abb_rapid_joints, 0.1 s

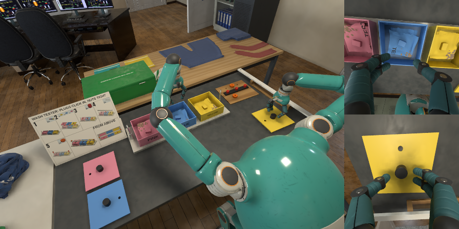R joints 141 119 -101 138 106 -90 50, 336 -352 61, -1 0 -100, 100 -5 -1, 49, tips 0 -34 146, 12 32 147, -12 32 147. L joints 138 55 -79 65 -73 106 -47, 602 164 205, 0 0 -100, 0 -100 0, 49, tips 0 34 146, 12 -32 147, -12 -32 147. Torso joints 337. Base. Camera -93 468 850, 66 -25 -71, -43 -90 -9
T_ROB_R: MoveAbsJ [141.0,119.0,-100.7,137.8,105.8,-89.8,49.5], vmax, fine, tool0;
T_ROB_R: g_MoveTo 48.8;
T_ROB_R: Set_thumb [0.0,-33.6,145.5];
T_ROB_R: Set_index [11.5,32.2,146.8];
T_ROB_R: Set_middle [-11.5,32.4,146.7];
T_ROB_L: MoveAbsJ [137.7,54.9,-78.8,65.5,-73.4,106.4,-46.9], vmax, fine, tool0;
T_ROB_L: g_MoveTo 48.8;
T_ROB_L: Set_thumb [0.0,33.6,146.0];
T_ROB_L: Set_index [11.5,-32.1,147.1];
T_ROB_L: Set_middle [-11.5,-32.4,147.0];
Set_torso [337.0];
Set_base [0.0,0.0,0.0];

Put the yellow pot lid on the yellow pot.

T_ROB_R: MoveAbsJ [139.6,119.2,-101.6,138.4,104.2,-88.0,49.4], vmax, fine, tool0;
T_ROB_R: g_MoveTo 48.5;
T_ROB_R: Set_thumb [0.0,-33.5,145.6];
T_ROB_R: Set_index [11.5,32.3,146.8];
T_ROB_R: Set_middle [-11.5,31.8,146.7];
T_ROB_L: g_MoveTo 49.0;
T_ROB_L: Set_thumb [0.0,33.9,146.0];
T_ROB_L: Set_index [11.5,-32.4,147.1];
T_ROB_L: Set_middle [-11.5,-32.1,147.0];
Set_base [0.0,0.1,0.0];
